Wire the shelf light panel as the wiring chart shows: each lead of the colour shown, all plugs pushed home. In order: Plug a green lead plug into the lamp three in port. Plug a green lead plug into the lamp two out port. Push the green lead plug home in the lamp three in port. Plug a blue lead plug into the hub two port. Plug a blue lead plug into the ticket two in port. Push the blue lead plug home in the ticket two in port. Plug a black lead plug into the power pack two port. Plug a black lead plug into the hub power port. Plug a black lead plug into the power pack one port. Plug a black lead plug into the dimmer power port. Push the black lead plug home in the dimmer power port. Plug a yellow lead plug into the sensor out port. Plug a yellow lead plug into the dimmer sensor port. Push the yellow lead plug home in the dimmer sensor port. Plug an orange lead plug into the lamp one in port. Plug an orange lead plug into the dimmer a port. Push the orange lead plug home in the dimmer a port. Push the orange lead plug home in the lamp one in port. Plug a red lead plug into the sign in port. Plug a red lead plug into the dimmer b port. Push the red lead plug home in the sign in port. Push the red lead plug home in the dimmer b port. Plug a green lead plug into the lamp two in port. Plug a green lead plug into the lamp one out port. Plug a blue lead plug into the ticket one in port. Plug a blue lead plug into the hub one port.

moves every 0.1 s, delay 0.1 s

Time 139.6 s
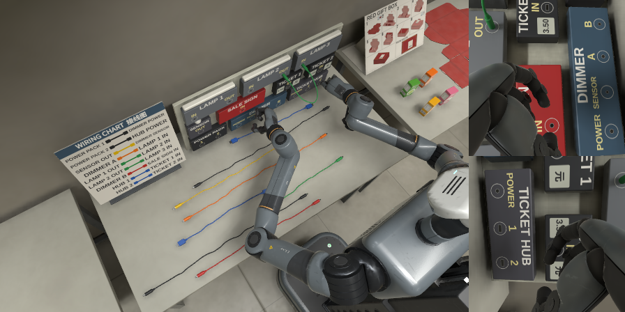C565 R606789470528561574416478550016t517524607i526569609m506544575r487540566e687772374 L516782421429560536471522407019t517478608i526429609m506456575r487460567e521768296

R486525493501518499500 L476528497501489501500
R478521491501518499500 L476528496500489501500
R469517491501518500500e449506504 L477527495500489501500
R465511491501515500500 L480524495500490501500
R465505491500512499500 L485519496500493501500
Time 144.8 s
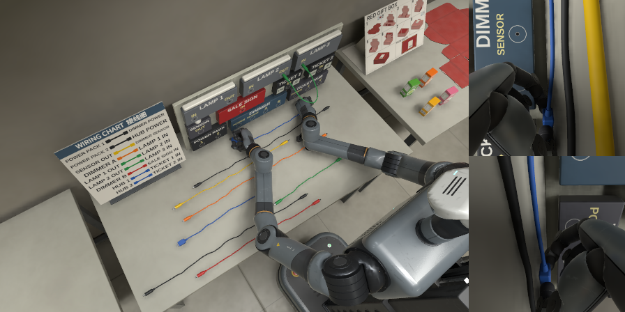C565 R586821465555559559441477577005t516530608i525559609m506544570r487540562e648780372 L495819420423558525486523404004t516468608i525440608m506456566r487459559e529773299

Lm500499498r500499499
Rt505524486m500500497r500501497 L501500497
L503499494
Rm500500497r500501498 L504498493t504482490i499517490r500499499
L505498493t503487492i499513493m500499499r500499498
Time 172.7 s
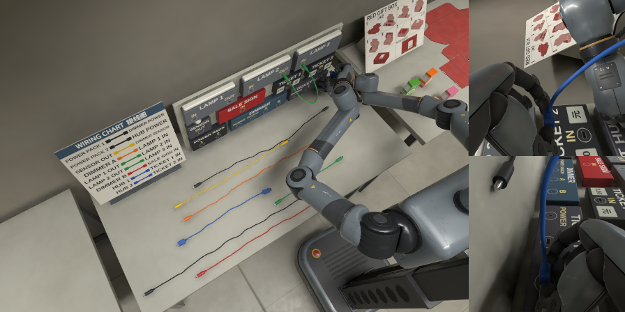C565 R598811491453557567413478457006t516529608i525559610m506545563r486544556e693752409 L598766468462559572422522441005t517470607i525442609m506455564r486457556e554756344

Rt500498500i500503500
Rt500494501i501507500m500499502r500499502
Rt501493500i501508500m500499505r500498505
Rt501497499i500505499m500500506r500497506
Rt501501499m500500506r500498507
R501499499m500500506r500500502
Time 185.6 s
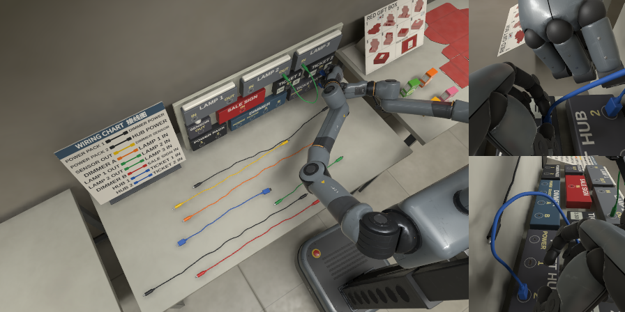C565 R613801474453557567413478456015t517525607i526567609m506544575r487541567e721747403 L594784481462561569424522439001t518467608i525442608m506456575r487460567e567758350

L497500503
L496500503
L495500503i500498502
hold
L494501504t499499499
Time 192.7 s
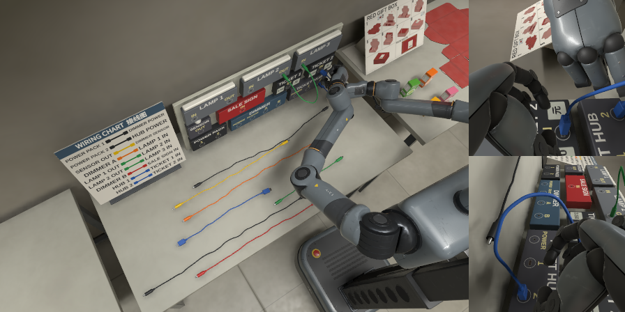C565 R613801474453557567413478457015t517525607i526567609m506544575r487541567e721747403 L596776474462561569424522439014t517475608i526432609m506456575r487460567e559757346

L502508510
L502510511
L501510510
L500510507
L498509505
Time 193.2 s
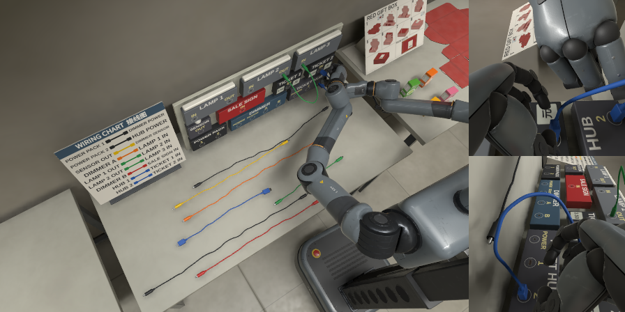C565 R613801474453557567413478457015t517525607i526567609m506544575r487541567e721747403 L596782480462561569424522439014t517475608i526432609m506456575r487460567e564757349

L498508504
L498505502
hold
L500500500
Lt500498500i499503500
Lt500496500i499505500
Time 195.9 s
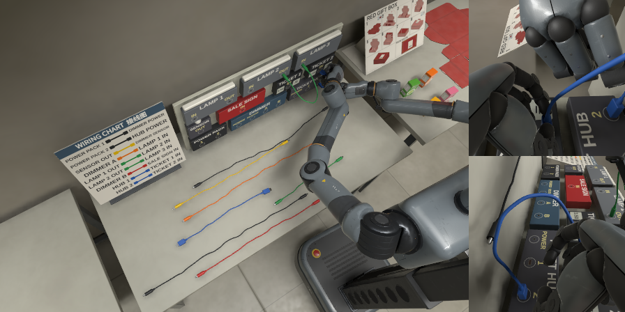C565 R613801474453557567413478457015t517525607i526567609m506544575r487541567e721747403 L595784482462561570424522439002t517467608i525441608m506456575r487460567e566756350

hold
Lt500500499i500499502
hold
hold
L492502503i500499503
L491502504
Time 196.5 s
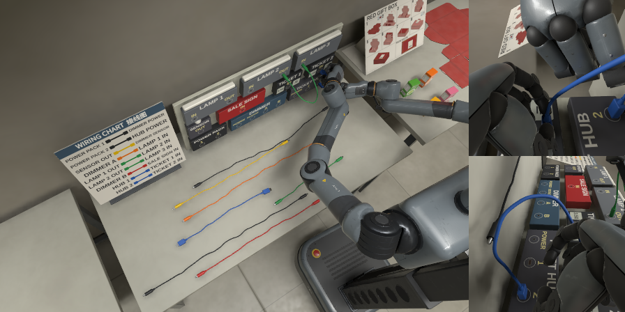C565 R613801474453557567413478457015t517525607i526567609m506544575r487541567e721747403 L595783482463561570423522440002t517467607i525441608m506456575r487460567e566756351

Lt500499500
L490503504i500499503
L489503504
L489503505
Li500499503
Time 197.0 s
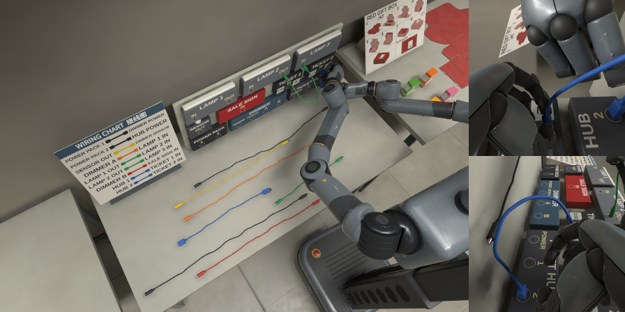C565 R613801474452557567413478457015t517525607i526567609m506544575r487541567e721747403 L595783482463561570423522440002t517467607i525441608m506456575r487460567e566756351

Lt500500501
Li500499504
hold
hold
hold
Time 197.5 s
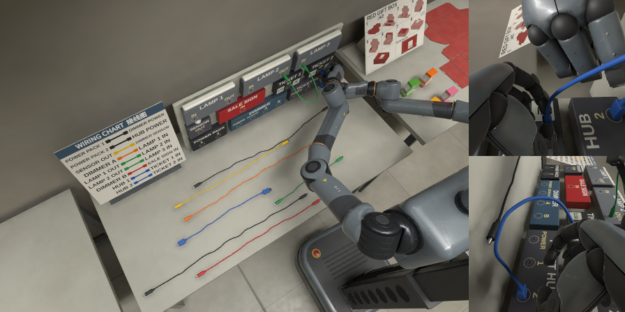C565 R613801474452557567413478457015t517525607i526567609m506544575r487541567e721747403 L595783482463561570423522440002t517467608i525440609m506456575r487460567e566756351

L487504505
hold
hold
L487505505
hold
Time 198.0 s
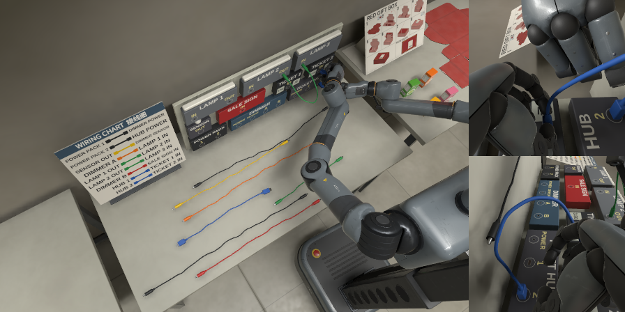C565 R613801474452557567413478457015t517525607i526567609m506544575r487541567e721747403 L595783482463561570423523440002t517467608i525440609m506456575r487460567e566755351

L487504506
L488503506
L487502505i500499503
L486502504t500500499
L485503504i500499502
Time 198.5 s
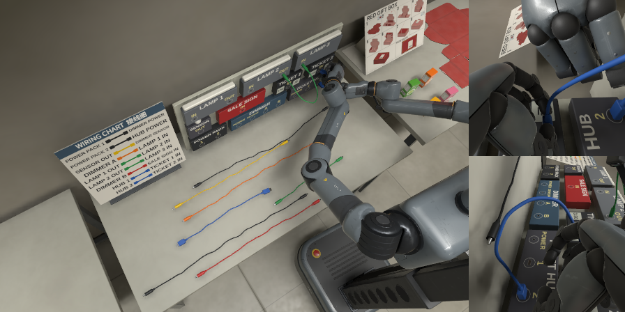C565 R613801474452557567413478456015t517525607i526567609m506544575r487541567e721747403 L595783483463561570423523440002t517467608i525440609m506456575r487460567e567755351

L485504504
hold
L487504505
hold
Li500501503
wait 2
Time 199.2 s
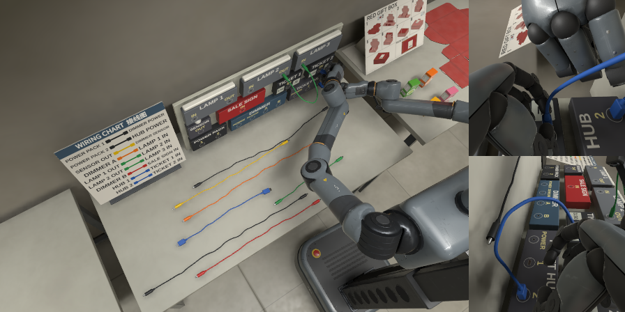C565 R613801474452557567413478456015t517525607i526567609m506544575r487541567e721747403 L595783483463561570423523440002t517467607i525440609m506456575r487460567e566755351

hold
L486504505
L486504506
hold
L485505506
Li500500503
L486505506
L487504506t500499501
L486503506
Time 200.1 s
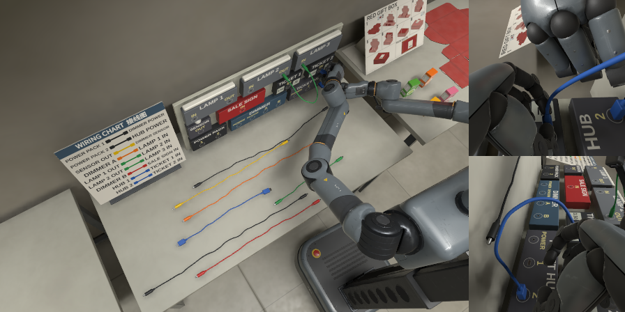C565 R614801474452557567413478456015t517525607i526567609m506544575r487541567e721747403 L595783483463561570423523440002t517467607i525441609m506456575r487460567e567755352

L485502505
L484503505
L483505505
L484505505
L485505506t500499499
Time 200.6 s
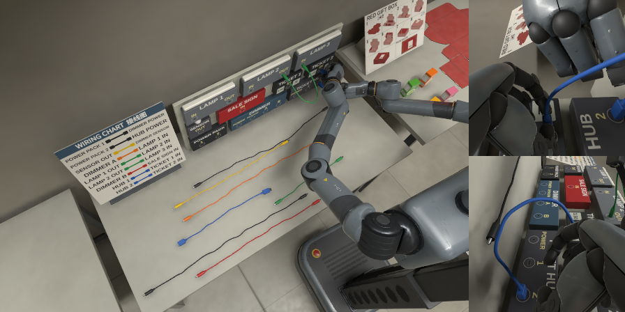C565 R614801474452557567413478456015t517525607i526567609m506544575r487541567e721747403 L595783483463561570423523440002t517467608i525440609m506456575r487460567e567755351

hold
Li500500504
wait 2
L490504500
L495504496t499501499i500496504
L496504497t500509501i501490502
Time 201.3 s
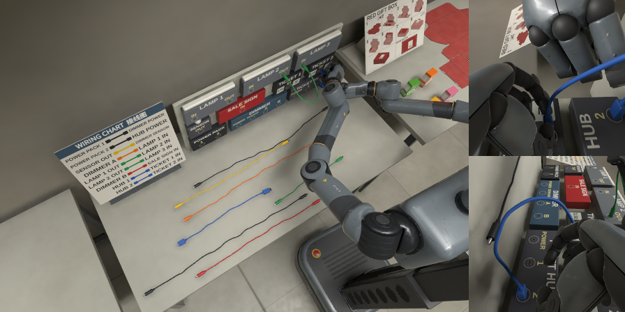C565 R613801474452557567413478456015t517525607i526567609m506544575r487541567e721747403 L595783482463561570423522440002t517466607i525440611m506456575r487460567e566756351

Li501489500
R501500500 L498501502t500506500i501491499
R502500500 L500500502i500494499
Li500499499
R501500500 L502498499i500503499
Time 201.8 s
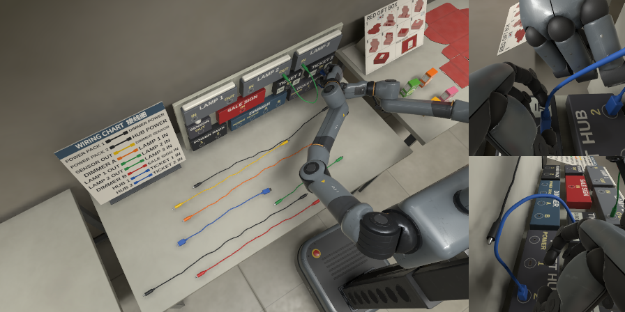C565 R613801474452557567413478456015t517525607i526567609m506544575r487541567e721747404 L594784482462561569424522439016t517475608i526428611m506456575r487460567e566757350

L503490491i499504498
L504481482i500504499
L502478478
R499499499 L500482478i500501500
R498500500 L500490487
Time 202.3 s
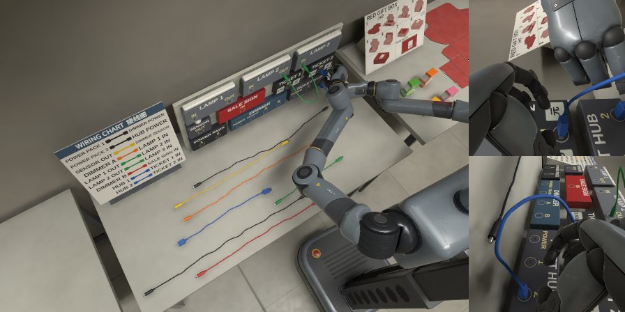C565 R614801474453557567413478456015t517525607i526567609m506544575r487541567e722747403 L596776474462561569424522439014t517475607i526432609m506456575r487460567e560757347

L500497496
R499500500 L499500500
hold
L500500500
L500503503
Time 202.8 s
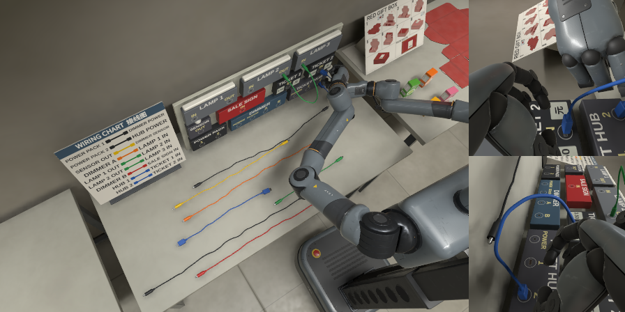C565 R613801474453557567413478457015t517525607i526567609m506544575r487541567e721747403 L596775472462561569424522439014t517475607i526432609m506456575r487460567e557757345

R500500500 L501505507
L501507509
L502507509
L502508510
L502510512
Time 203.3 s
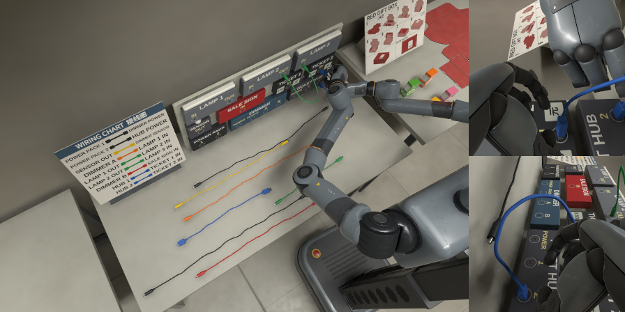C565 R613801474453557567413478457015t517525607i526567609m506544575r487541567e721747403 L596778476462561569424522439014t517475607i526432609m506456575r487460567e561757347

L501510510
L500509507
L498509506
L498508504
L499505502
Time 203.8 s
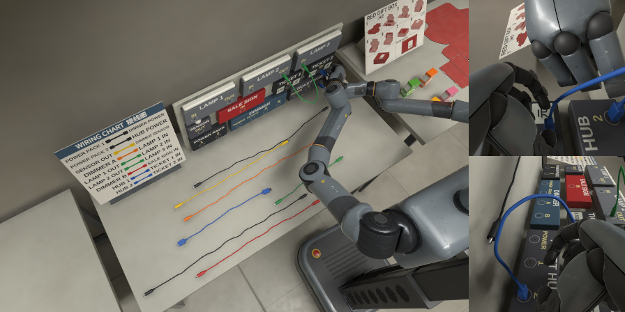C565 R613801474453557567413478456015t517525607i526567609m506544575r487541567e721747403 L596783481462561569424522439014t517475607i526432609m506456575r487460567e566757350

hold
L500500500
Lt501498500i500503500
Lt500496500i499505500
hold
Lt500497500i500505500
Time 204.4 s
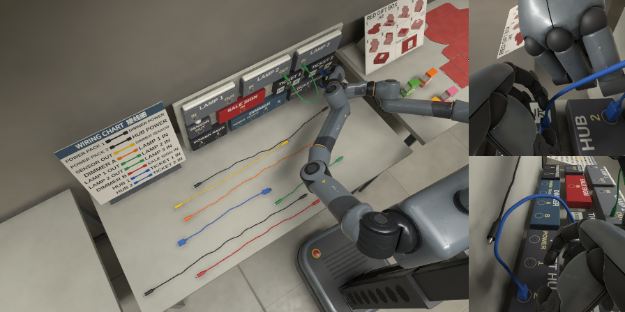C565 R613801474453557567413478456015t517525607i526567609m506544575r487541567e721747403 L596784481462561569424522439011t517473607i526435609m506456575r487460567e567757350

Lt500498500i500504500
hold
Lt500498500
Lt500497500
Lt500501500i500501500
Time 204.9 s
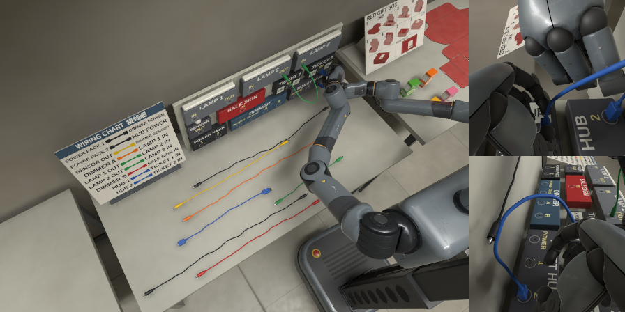C565 R613801474453557567413478456015t517525607i526567609m506544575r487541567e721747403 L596784481462561569424522439004t517469607i525440609m506456575r487460567e567757350

Lt501498499i500505498m500500499r500500499
Lt500499500i500500499m500501500r500500499
L497499500i500499500m500500501r500499500
L494499500i500497501m500500501r500500501
L495499500i500499501
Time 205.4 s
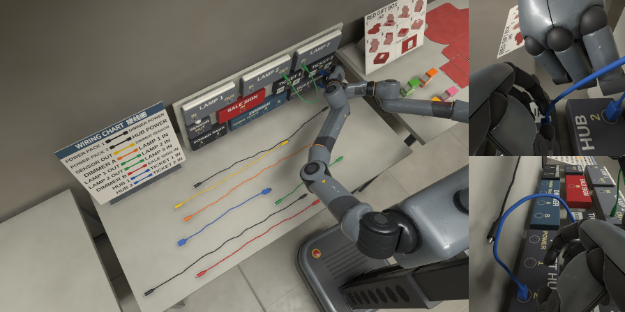C565 R613801474453557567413478456015t517525607i526567609m506544575r487541567e721747403 L595784481462561569424522439002t517468607i525442608m506457575r487460566e567757350

L497500501
L497500502
L496500502
L496500503
L495500503
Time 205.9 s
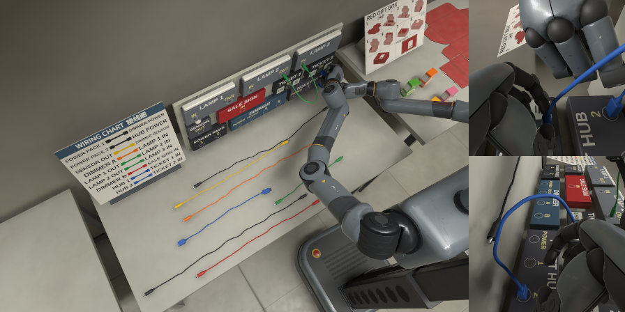C565 R613801474453557567413478457015t517525607i526567609m506544575r487541567e721747403 L595784481462561569424522439002t517467608i525441608m506456575r487460567e566757350

L494500503
L494501503500499500500
L493501504t500499500i500499502
hold
Li500498503
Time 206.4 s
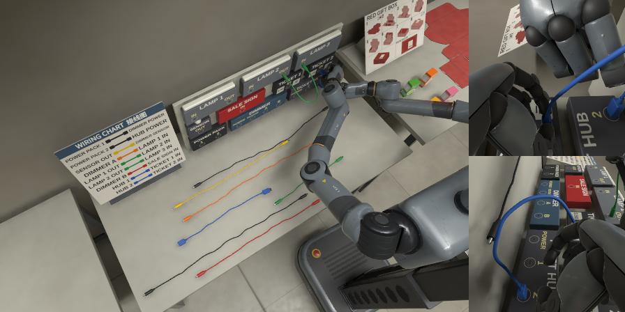C565 R613801474453557567413478457015t517525607i526567609m506544575r487541567e722747403 L595784482462561570424522439002t517467608i525441608m506456575r487460567e567756351

hold
hold
L491502504
L490502504
L490502504
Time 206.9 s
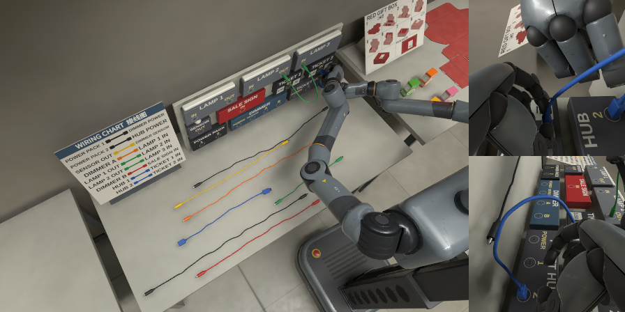C565 R613801474453557567413478457015t517525607i526567609m506544575r487541567e721747403 L595783482463561570424522439001t517467608i525441608m506456575r487460567e567756351

L489502505i500499503
hold
L489503505
hold
hold
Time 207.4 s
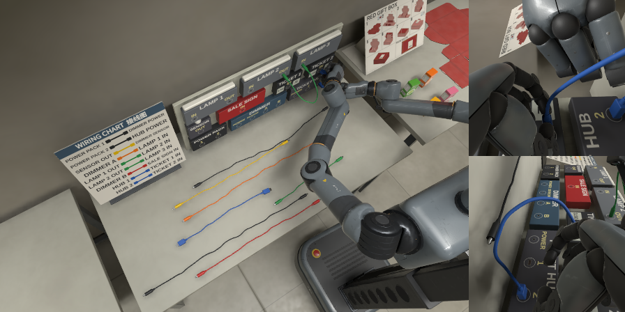C565 R613801474452557567413478457015t517525607i526567609m506544575r487541567e722747403 L595783482463561570424523440002t517466608i525440608m506456575r487460567e567756351

L487504505t499500500
L487504506i500499504
L486504506
hold
hold
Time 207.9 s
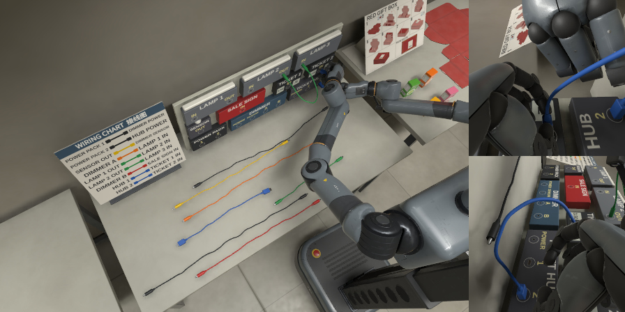C565 R614801474452557567413478457015t517525607i526567609m506544575r487541567e722747403 L595783483463561570423523440002t517467608i525440608m506456575r487460567e567756351

L486506506
L486505506
L487503506t501500500
L486502506i500499504
L485502505
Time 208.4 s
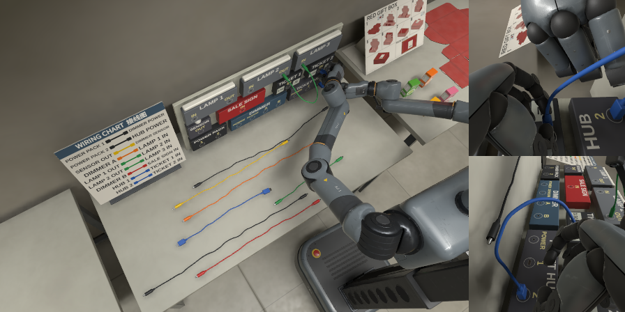C565 R614801474452557567413478457015t517525607i526567609m506544575r487541567e722747403 L595783483463561570423523440002t517467608i525441609m506456575r487460567e567756351

L484503504
L483505504
L484505505
L485505506
hold
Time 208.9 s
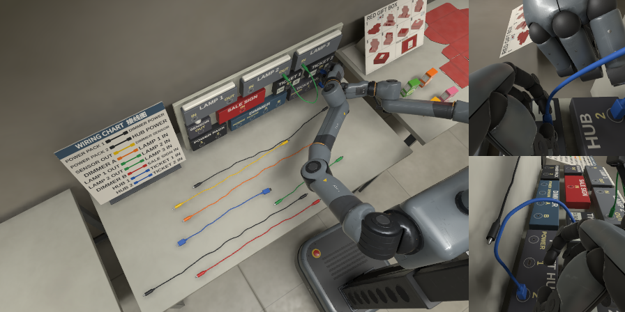C565 R614801474452557567413478456015t517525607i526567609m506544575r487541567e721747403 L595783483463561570423523440002t517467608i525440609m506456575r487460567e567756351

hold
hold
L484505506
L484505507
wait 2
L484506507
hold
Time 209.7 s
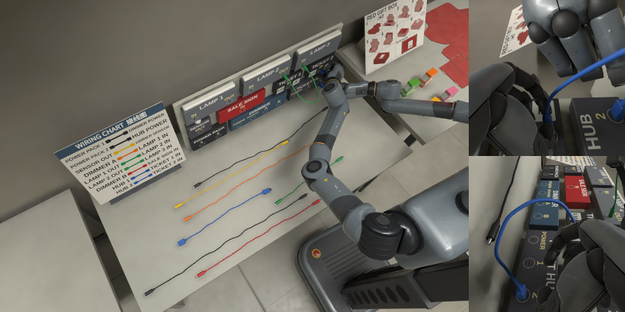C565 R614801474452557567413478456015t517525607i526567609m506544575r487541567e721747403 L595783483463561570423523440002t517467608i525441609m506456575r487460567e567755351

L485504508i500498504
L484503507
L483503506
L482504506t499499500
L482505505
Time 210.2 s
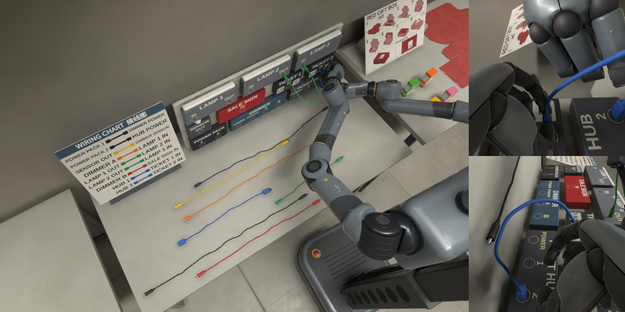C565 R614801474452557567413478456015t517525607i526567609m506544575r487541567e721747403 L595783483463561570423523440002t518467608i525441609m506456575r487460567e567755351

L483505506
L484505507i500498504
Lt501500500
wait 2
L490505501
L495505496t500503500i500495505
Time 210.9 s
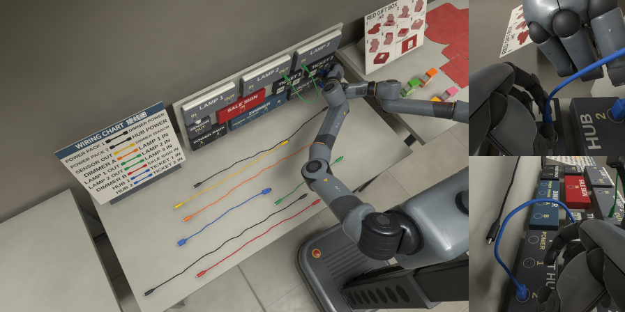C565 R614801474452557567413478456015t517525607i526567609m506544575r487541567e721747403 L595783483463561570423523440002t517467608i525440609m506456575r487460567e567755351

L496504497t500508500i501489503
Li501489501
R501500500 L497501502i501491499
R502500500 L499501502
Li500503497
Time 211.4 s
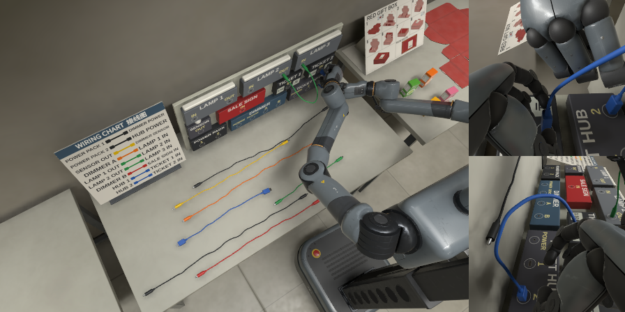C565 R612801474452557567413478456015t517525607i526567609m506544575r487541567e721747404 L593784481462561569424522438015t517474608i526428612m506456575r487460567e566757350

R501500500 L502498498i500505498
L504489491
L504481483e481498492
R499499500 L502479478i500501499
L500481478
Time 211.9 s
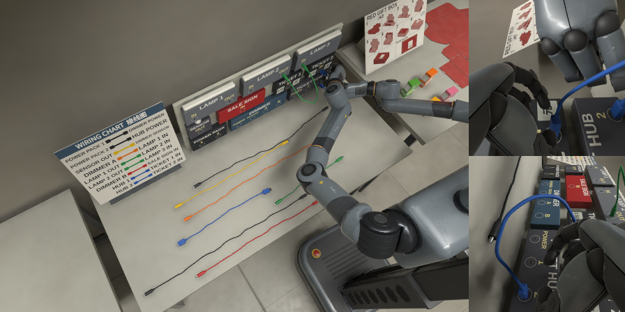C565 R614801474452557567413478456015t517525607i526567609m506544575r487541567e722747403 L596780478462561569424522439014t517475608i526432610m506456575r487460567e563757348

R499500499 L499489487
R499500499 L499496496
R499500500 L499500500
hold
hold
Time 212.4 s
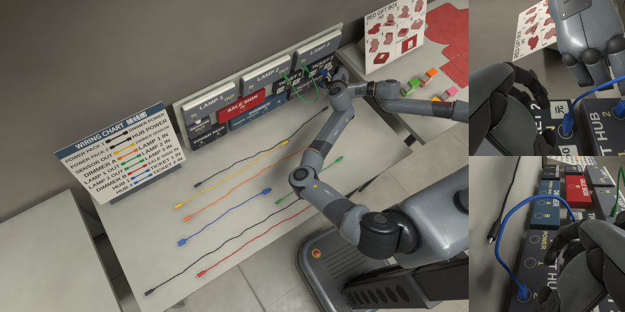C565 R613801474453557567413478456015t517525607i526567609m506544575r487541567e722747403 L596774472462561569424522439014t517475608i526432609m506456575r487460567e557757345

L501503503
L502506507
L502507509
L502507509
L502509510
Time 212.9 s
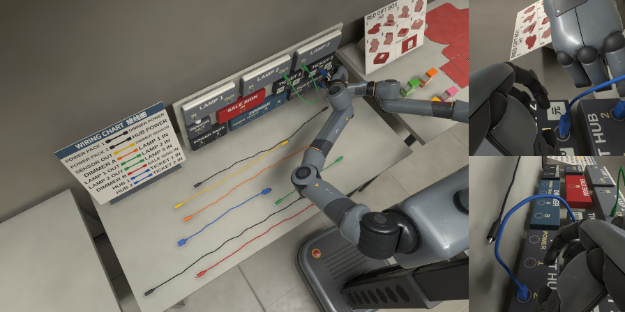C565 R613801474453557567413478457015t517525607i526567609m506544575r487541567e721747403 L596777474462561569424522439014t517475608i526432609m506456575r487460567e559757346

L501510512
L501510511
L500509508
L499509505
L498508504
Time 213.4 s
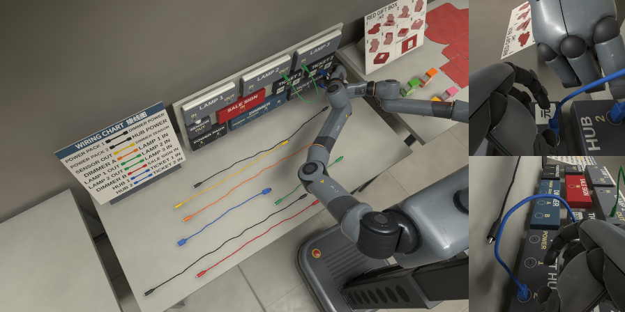C565 R613801474453557567413478457015t517525607i526567609m506544575r487541567e721747403 L596782480462561569424522438014t517475608i526432609m506456575r487460567e565757350

L498505502
hold
hold
Lt500498500i500502500
Lt500496500i500505500
L500500500
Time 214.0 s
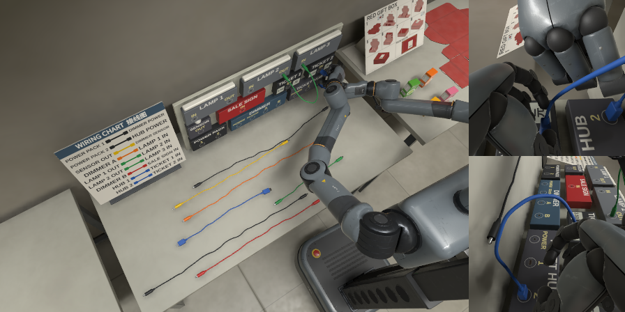C565 R613801474453557567413478456015t517525607i526567609m506544575r487541567e721747403 L596784481462561569424522439013t517474608i526432609m506456575r487460567e567757350

Lt500497500i500505500
Lt500498500i500505500
Lt500498500
Lt500498500i500502500
Lt500498500
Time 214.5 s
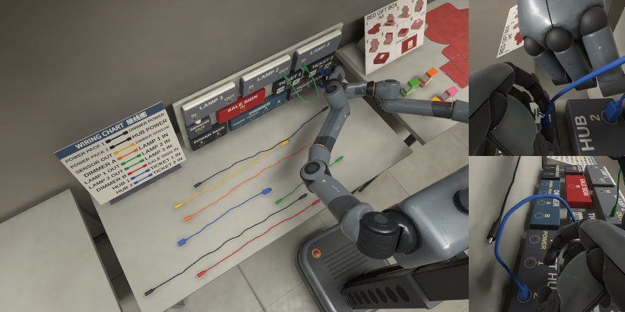C565 R613801474453557567413478456015t517525607i526567609m506544575r487541567e721747403 L596784481462561569424522439005t518470608i525440609m506456575r487460567e567757350

Lt500500499i500502499m500500499r500500499
Lt500495497i499507497m500500497r500500498
Lt500499500i500501500m500500499r500500499
L497499500i500498501m500500501
L494498500t500499501i500497502r500500501
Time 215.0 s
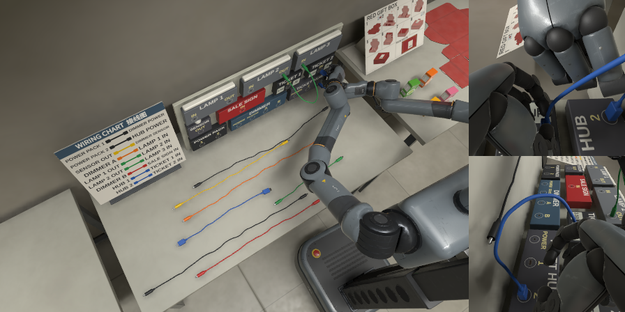C565 R613801474453557567413478456015t517525607i526567609m506544575r487541567e721747403 L596784481462561569424522439001t517468607i525443608m506456573r487460566e567757350

L494499500i500497501m500500501
L497500501i500499500
L497500502
L496500502
L495501502
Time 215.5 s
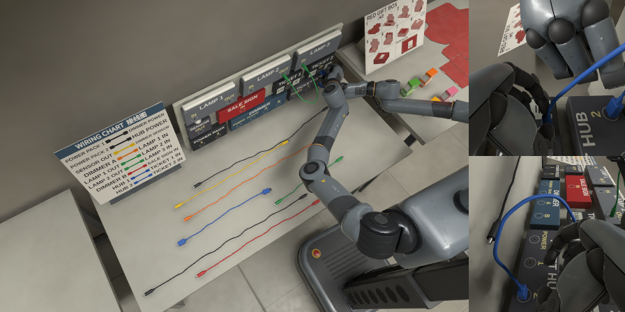C565 R613801474453557567413478457015t517525607i526567609m506544575r487541567e722747403 L595784482462561569424522439002t517467608i525441608m506456575r487460567e566757350

L495501503
L494501503i500500502
L494502503
Li500499502
Lt500499499i500499502
